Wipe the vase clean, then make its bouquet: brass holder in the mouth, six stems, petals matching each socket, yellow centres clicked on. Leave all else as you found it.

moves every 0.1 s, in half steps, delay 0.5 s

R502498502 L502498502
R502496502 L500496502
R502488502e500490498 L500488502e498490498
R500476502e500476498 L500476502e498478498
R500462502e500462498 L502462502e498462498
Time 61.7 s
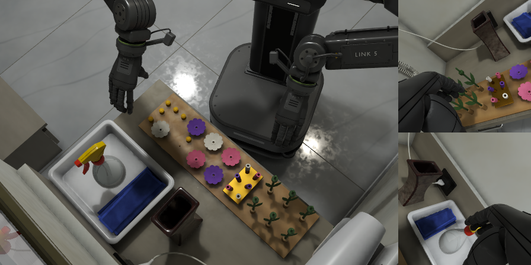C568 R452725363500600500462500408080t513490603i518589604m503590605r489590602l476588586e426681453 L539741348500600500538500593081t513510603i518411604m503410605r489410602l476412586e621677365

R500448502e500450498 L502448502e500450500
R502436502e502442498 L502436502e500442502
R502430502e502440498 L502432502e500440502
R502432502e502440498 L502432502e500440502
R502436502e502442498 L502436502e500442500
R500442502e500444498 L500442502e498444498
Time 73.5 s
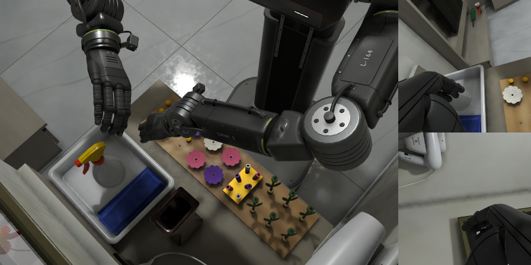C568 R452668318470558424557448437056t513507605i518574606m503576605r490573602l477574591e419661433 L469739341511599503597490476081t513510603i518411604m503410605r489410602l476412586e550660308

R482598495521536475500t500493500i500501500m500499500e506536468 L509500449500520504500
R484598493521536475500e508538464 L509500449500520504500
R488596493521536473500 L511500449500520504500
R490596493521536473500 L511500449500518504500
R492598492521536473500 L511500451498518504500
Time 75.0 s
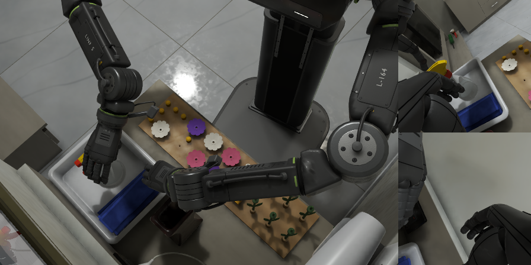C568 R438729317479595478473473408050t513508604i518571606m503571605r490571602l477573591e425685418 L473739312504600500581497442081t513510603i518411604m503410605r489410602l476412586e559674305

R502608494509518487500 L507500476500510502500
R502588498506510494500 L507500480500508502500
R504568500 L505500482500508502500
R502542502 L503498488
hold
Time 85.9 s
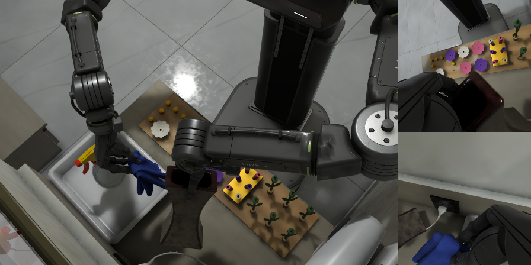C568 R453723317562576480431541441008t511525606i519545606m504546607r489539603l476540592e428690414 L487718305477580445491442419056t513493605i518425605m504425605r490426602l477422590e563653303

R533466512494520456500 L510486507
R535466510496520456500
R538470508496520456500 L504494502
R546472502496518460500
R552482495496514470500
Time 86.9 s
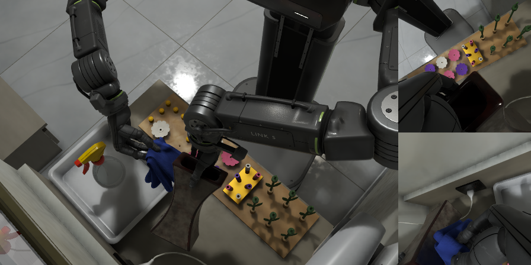C568 R467708319585526454452574453008t511525606i519545606m504546607r489539603l476540592e429696424 L491711307461568438469427439056t513493605i518424605m504425605r490425602l477420590e566641303

hold
hold
hold
hold
hold
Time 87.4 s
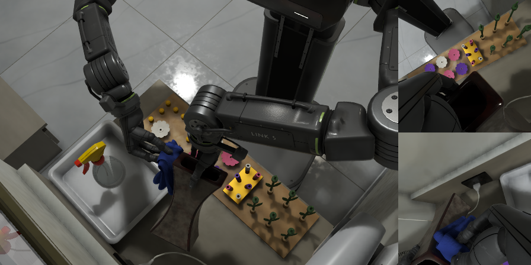C568 R472708317585523453454576454008t511525606i519545606m504546607r489539603l476540592e430697422 L491711307461568438469427439056t513493605i518424605m504425605r490425602l477420590e566641303

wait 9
Lt501464491
hold
hold
hold
hold
hold
R506498502
R510500499
R514500497
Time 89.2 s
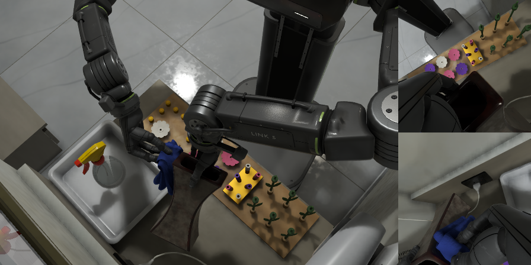C568 R472708317585523453454576454008t511525606i519545606m504546607r489539603l476540592e430697422 L490711307461568438469427439056t513493605i518424605m504425605r490425602l477420590e566641303

R516500495
R516500495498500498500
R514500495
R514500497
R502498502500500500500
R500498504
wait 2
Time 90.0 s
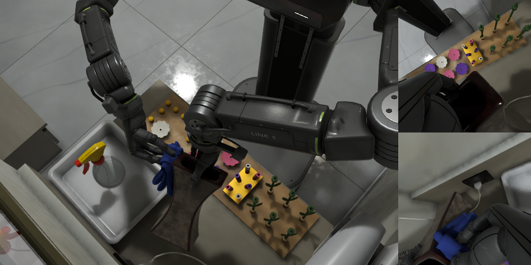C568 R474708316585522453454576454008t511525606i519545606m504546607r489539603l476540592e431698420 L491711307461568438469427439056t514493605i518424605m504425605r490425602l477420590e566641303

hold
hold
hold
hold
hold
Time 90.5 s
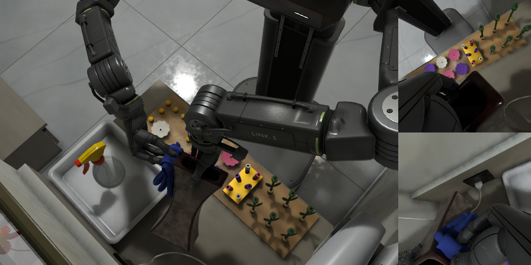C568 R474708316585522453455576454008t511525606i519545606m504546607r489539603l476540592e431698420 L491711307460568438469427439056t514493605i518424605m504425605r490425602l478420590e566641303

R504500502498498496500
R504502498496496494500
R503510490496494492500
R503520476496494492500
R502538456
R499556438
R492568426 Lt499465491i499522498m500512498
R486574423
R476576425
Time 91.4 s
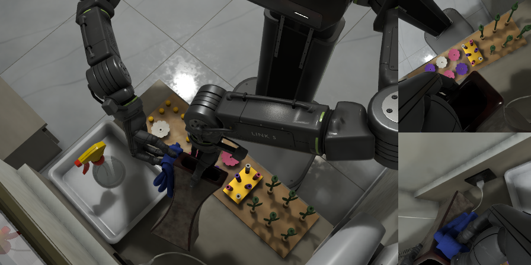C568 R474709315587519454458576451008t511525606i519545606m504546607r489539603l476540592e432700420 L491711307460568438469427439056t514493605i518424605m504425605r490425602l478420590e566641303

R466576430
R459572436
R459562446i498489496
R481530475
R508492508
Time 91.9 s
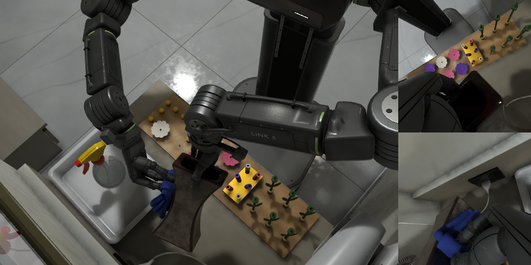C568 R472721302588516456461577450008t511525606i519545606m504546607r489539603l476540592e439704408 L491711307461568438469427439056t514492605i518424605m504425605r490425602l478421590e566641303

R532458536t504524493
R543440554
R543432564t504524492m500492496
R538430568i498488495e463482552
R530428573t504524492
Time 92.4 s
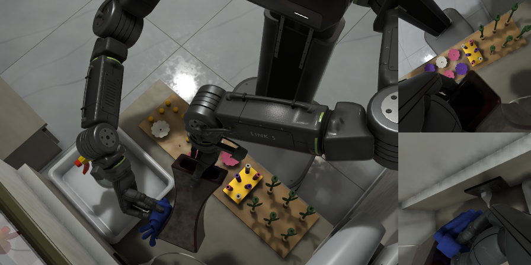C568 R465733292588516455460577450008t510524606i518545606m504546607r489539603l476540592e444706400 L491711306461568438469427439056t514492605i518424605m504424605r490425603l478421590e566641303

R522430575 Lt498465491r500505499l501501501
R514432575
R510442566
R506472532 Li499523499r500506500l500505502
R505506490
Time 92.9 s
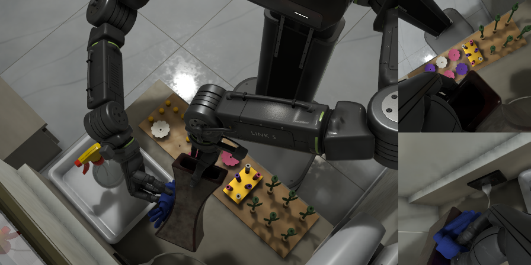C568 R471722301587517454459576450008t510525606i518545606m503546607r489539603l476540592e439704409 L491711307461568438469427439056t514492605i518424605m504424605r490425603l478421590e566641303

R502538456
R499556436 Ll499501500
R490564430
R484566431
R475568435
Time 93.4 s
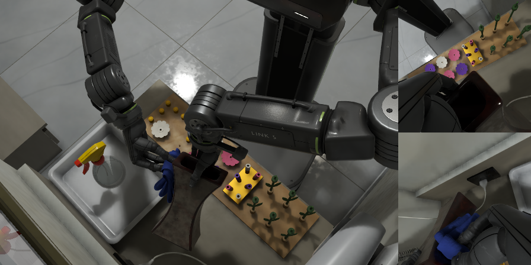C568 R474711314587517455459576450008t510525606i517545606m503546607r489539603l476540592e433700419 L491711307460568438469427439056t513492604i518424605m504424605r490425602l478422590e566641303

R467568438
R459566442
R453562448
R450552461
R451540475
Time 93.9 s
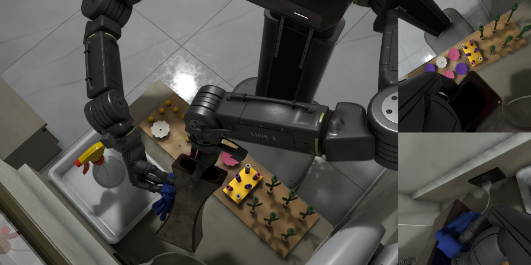C568 R472722301588516455460577450008t510525606i517545606m503546606r489539603l476540592e439704408 L491711307461568438469427439056t514492605i517424605m504425605r490425602l477422591e566641303

R463524488
hold
hold
hold
hold
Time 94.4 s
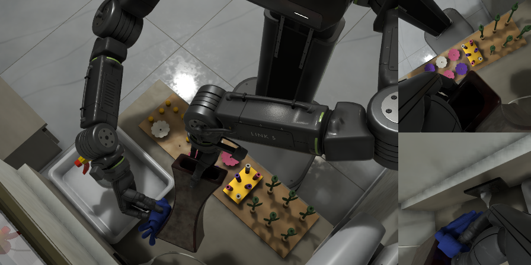C568 R464733291588516456461577450008t510525606i517545606m503546606r489539603l476540592e444705399 L491711307461568438469427439056t514492605i517424605m504425605r490425602l477422591e566641303

hold
hold
hold
R496492508 L500494502504490502500t497465491i500523498m500512499r501506500
R493486514500502498500 L498492502510482501500
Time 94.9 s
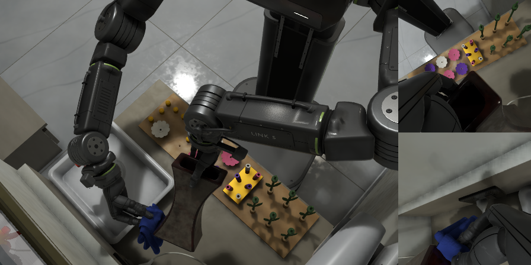C568 R459737290588516455460577450008t510525606i517545606m503546606r489539603l476540592e445705396 L491711307461568438469427439056t514492605i517424605m504425605r489425602l477422591e566641303

R491482519498502498500 L494492500514474503500
R493480520498502496500 L492492500516468503500
R497478520 L490492501518466503500
R501478518498502496500 L490490501520464503500
R501476518 L490490499520464503500
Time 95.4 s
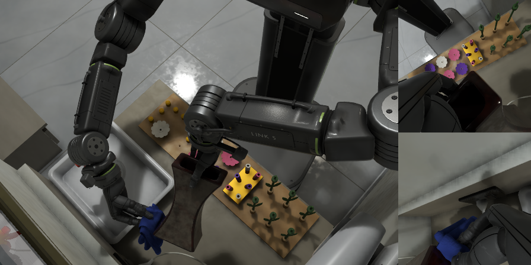C568 R459737290588517455460577450008t510525606i517545606m503546606r489539603l476540592e445705396 L491711307461568438470427438056t513492605i517424605m504425605r490425602l477422591e566641303

R501476518498502496500 L490490499520462503500
R503476518498502496500 L490488499522460505500
R505476518498502496500 L490490499522460505500e492508500
R507476518498502496500 L490490497524458505500e490508501
R507476520496502496500 L488490497522458503500
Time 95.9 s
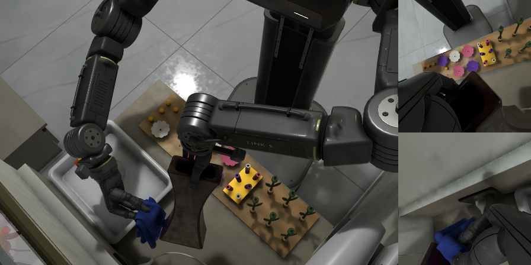C568 R457733293587514453461577450008t510525606i517545606m503546606r489539603l476540592e442705401 L489710306475577441487437424056t512493604i518424605m503425605r490425602l477422590e564644303

R507476520496502496500 L488488497524458503500
R509476520496502496500 L488488497524458503500
R511476519498502496500 L490488497524458505500
R511476519498502496500e489494519 L490490497524458505500t500464491i500522498
R513474519498502496500 L492490496524458505500
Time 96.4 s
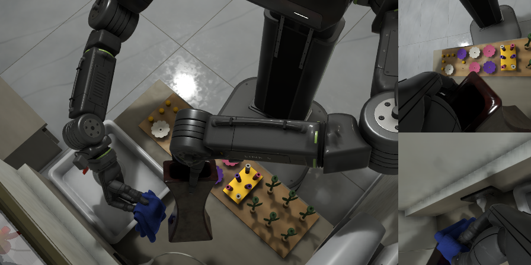C568 R457728296587512452462577449008t510525606i517545606m503546606r489539603l476540592e440705406 L487709306489585449511450414056t512493604i518425605m503425605r490425602l477422590e563646303

R513476521498502496500 L492490494522458503500
R515476521498502494500 L492490496522460503500
R513476521 L492490496522460503500
R515476521498502496500 L492490496522462503500e500512498
R515476519498502496500 L492490496522462503500e498508498
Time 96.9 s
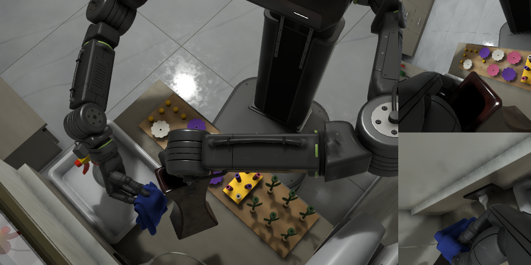C568 R459723300586508450463577448008t510525606i517545606m503546606r489539603l476540592e438705411 L484708305500593464538466414056t512493604i518425605m503425605r490425602l477422590e563649303

R517478519498502496500 L492492496520464503500e498506498
R519478517 L494492496520466503500e500508498
R523478517498502496500 L494492496518468503500e500508498
R525480515 L496492496516470503500e504508498
R527482515 L498492498512478501500e504504500
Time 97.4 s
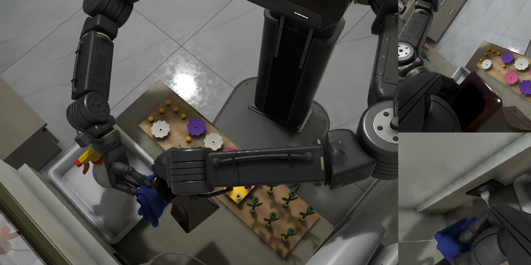C568 R461719303586505449464577448008t510525606i517545606m503546606r489539603l476540592e436704415 L482707304507598481561480423056t512493604i518425605m503425605r490425602l478422590e564651302

R531488518498500498500
R531490526 Lt501464491l498501500
R532492536
R532492542 Lt503459489i499524497m500513498r500504500l499502501
R530494540 L500496504
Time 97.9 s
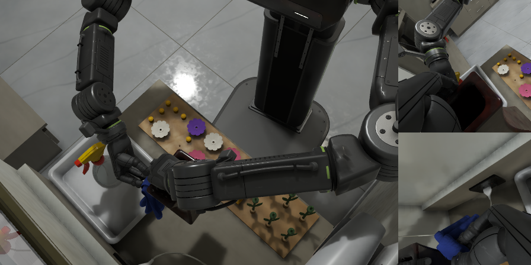C568 R465715306585503447465577447008t510525606i517545606m503546606r489539603l476540592e436704418 L480706304508600496578491438056t512493604i518425605m503425605r490426602l478422590e566652302

R515496515 Lm500513498r500505500l500502501
R497504486500498500500
R490522470
R494544470
R505568484
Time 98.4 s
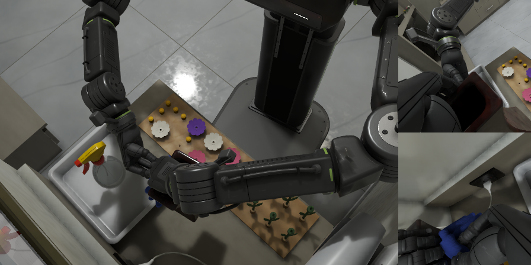C568 R470713312585502447465577447008t510525606i516545606m503546606r489539603l476540592e435705424 L480706304509600498580492440055t513494604i518426605m503427605r490427602l477423591e566652302

R516586497e528526497
R518596507
R519602511
R517602513
R515590511
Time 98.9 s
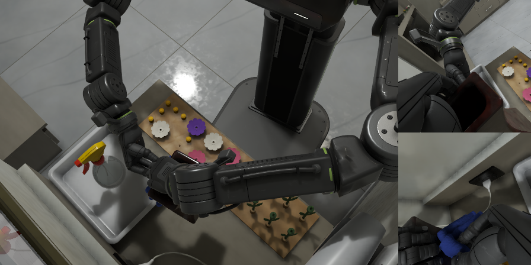C568 R469717310585502448466577447008t510525606i516545606m503546606r489539602l476540592e437707421 L480706303509600498580492440055t514494604i517426605m503427606r490427603l477424591e566652302

R510540507
R504486502
R500440498
R498414496
R496402496
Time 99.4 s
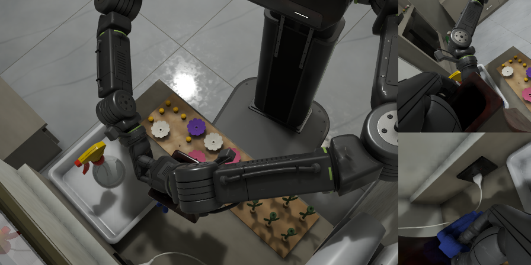C568 R472736311585502448466577446008t510525606i516545606m503546606r489539602l476540592e443713423 L480706304509600498580491440055t514494604i517426605m503427606r490427603l477424591e566652302

R494398496
R492400498
R492412500
R498456500
R506508502
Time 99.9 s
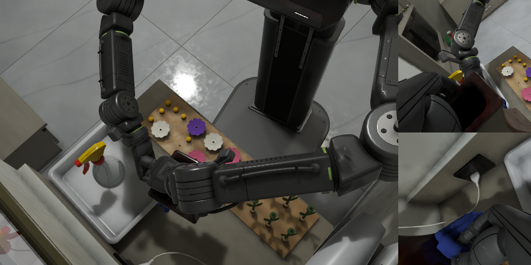C568 R472731311585502447465577447008t510525606i516545606m503546606r489539602l476540592e440710423 L480706304509600498580491440055t514494604i517426605m503427606r490427603l477424591e566652302

R514552501e514516497
R516578501
R516592503
R514596503
R512596507
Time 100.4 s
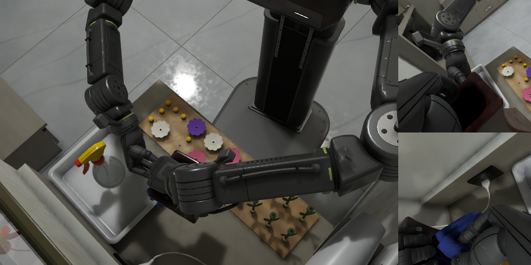C568 R470716311585502447465577447008t510525606i516545606m503546606r489539602l476540592e436706422 L480706303509600498580492440055t514494604i517426605m503427606r490427603l477424591e566652302

R507592510
R499582514
R491568517
R491544515
hold
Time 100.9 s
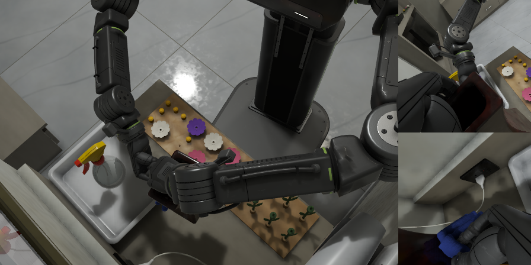C568 R472732311585502448466577446008t510525606i516545606m503546606r489539602l476540592e441711423 L480706303509600498580491440055t514494604i517426605m503427606r490427603l477424591e566652302

hold
hold
hold
hold
hold
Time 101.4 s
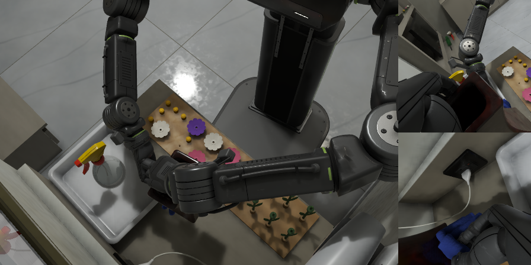C568 R471746313585502448466577446008t510525606i516545606m503546606r489539602l476540592e445715424 L480706304509600498580492440055t514494604i517426605m503427606r490427603l477424591e566652302

hold
hold
hold
hold
hold
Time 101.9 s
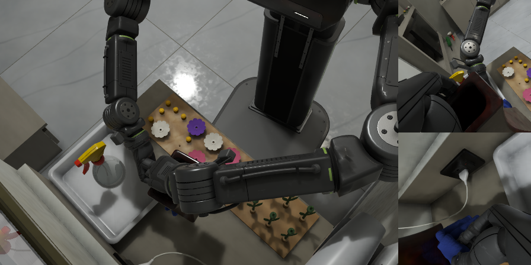C568 R470747313585502448466577447008t510525606i516545606m503546606r489539602l476540592e445715424 L480706304508600498580492440055t514494604i517426605m503427606r490427603l477424591e566652302

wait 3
R494484508498508504500 L500496500500490500500
R487468515496516506500 L496498496500478500500
R483454519495522510500 L492500494500468500500
R485446521493524510500 L490500495498464500500
R491440517493526510500 L490500493498460500500
R495434514493528512500 L489500491498458500500
R497432512491530513500 L489500491498456502500
R497430510491532513500 L489500491498454502500
R496428508491534513500e539534516 L489500491496454502500e492468506
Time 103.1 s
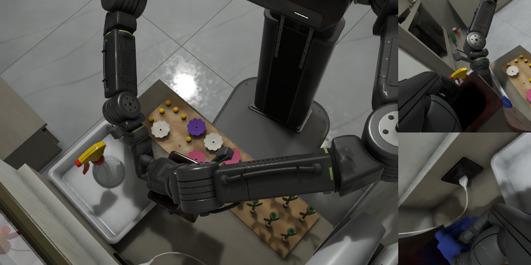C568 R468743315581504442460575448008t510525606i516545606m503546606r489539602l476540592e443714428 L479706303509600499585492448055t514494604i517426605m503427606r490427603l477424591e566651302

R498428506491534515500 L487500491496454500500e484466509
R498430504491534515500m501491496 L487500491496454500500e483464511
R498432502491532515500 L487500491498454500500e481464513
R500434498491532513500 L489500491498456500500e479466513
R502436496493530512500 L489500491498458500500e477468515
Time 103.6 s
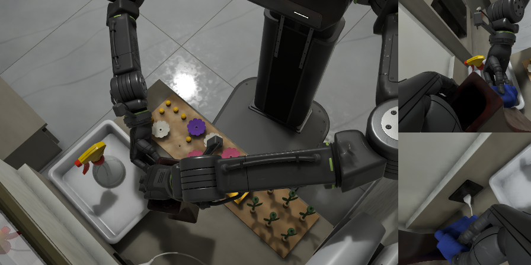C568 R466730317567507426442568455008t510526606i517546606m503546607r489539603l476540592e446716436 L476708301509600501597492478055t514494604i517426605m503427606r490427603l477424591e567647302

R505440490493528510500 L492500492498462500500e475472515
R507450484493526510500 L492498494498466502500
R513480477 L496496496498476502500
R517518473i500486495 L498496500
R521556473
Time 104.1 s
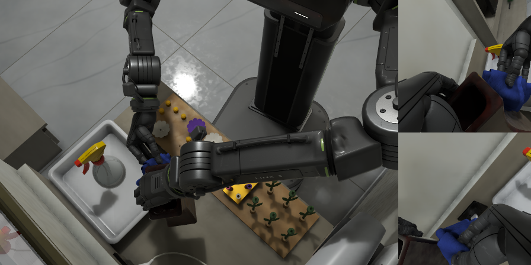C568 R465716317548509413427559466008t511526606i516547607m502547607r489539603l476540592e455723434 L473709298509600501599491509055t514494604i517426605m503427606r490427603l477424591e563640305

R521580475e538516498
R519596481e538514506
R517600487e537514510 L502496504
R514604497e535514514
R510604505e533512518
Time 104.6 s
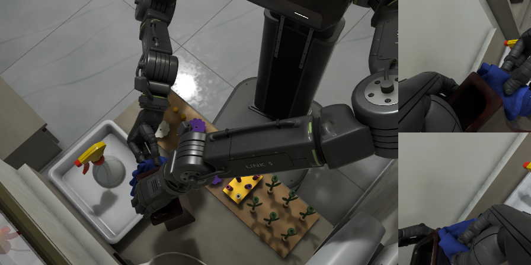C568 R466711313536508407420554474008t511526606i517547607m502547607r489539603l476540592e462727428 L472709297507600502596492527055t514494604i517426605m503427606r490427603l477424591e561636306

R509602512e531510520
R505588514e527508517
R502540508e512504505 L500496504502500500500
R502484498e496498492
R501438490e481494479
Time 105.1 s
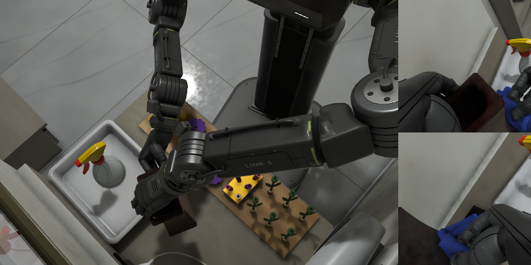C568 R469731309536507407420554474008t511526606i517547607m502546607r489539603l476540592e471731430 L472709297508600501596492528055t513494604i517426605m503427606r489427603l478423591e561636307

R501412488e472490471
R500400492e468488472 L502496506t504459489l498503501
R496394500e465486474
R490392509e463484478
R489394517e461484480 Ll499504501
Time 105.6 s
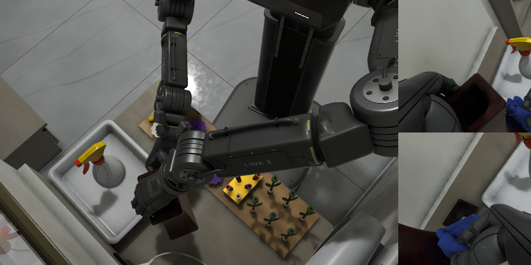C568 R469741310536508407420554474008t511526606i517547607m502546607r489539603l476540592e473731432 L472709297508600501596492528055t513494604i517426605m503427606r489427603l478422591e560636307

R487400523e461482484
R487414523e463484488 L502496504
R495456510e481492491
R506506496e504502496
R515552485e522510499
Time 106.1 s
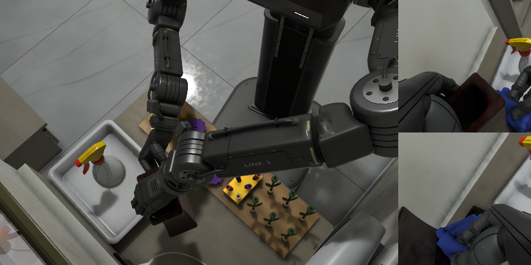C568 R468722310535508407420554474008t511526606i517547607m502547607r489539603l476540592e466729428 L472709297508600501596492528055t514494604i517426605m503427606r489427603l477424591e560636307

R519578481e532514502
R519590483e536514506
R515594489e536514508 Lt501459489l501501500
R514598497e535514514
R510598505e533512516
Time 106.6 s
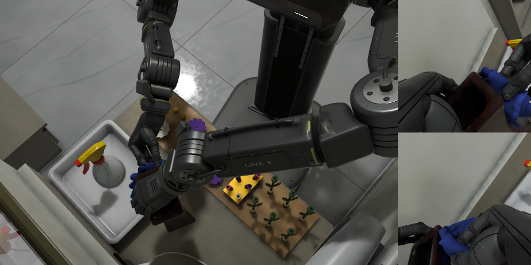C568 R466713312536508407420554474008t511526606i517547607m502547607r489539603l476540592e464728427 L472709297508600502596492528055t515494604i517426605m503427606r489427603l476426592e561636307

R507596514e531510520 Ll499503501
R501592522e527508525
R498578530e519506527
R496562534e514502529
R495538526e507500522
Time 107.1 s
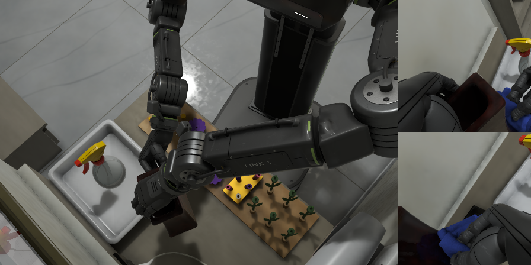C568 R469731309536507407420554474008t511526606i517547607m502546607r489539603l476540592e471731430 L472709297508600501596492528055t513494604i517426605m503427606r489427603l477425591e560636307

R497518516e503500510
Re500500502
hold
hold
hold
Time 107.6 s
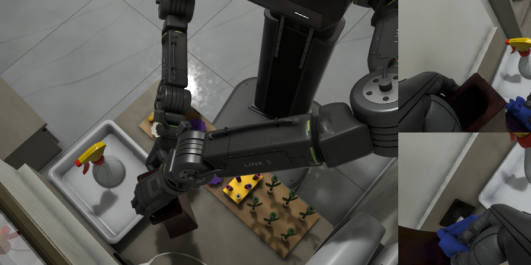C568 R469747314536507407420554474008t511526606i517547607m502547607r489539603l476540592e475732436 L472709297508600501596492528055t513494604i517426605m503427606r489427603l477425591e560636307

R502498502
L502496504
hold
L502496504
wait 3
Lt501459489l501502500
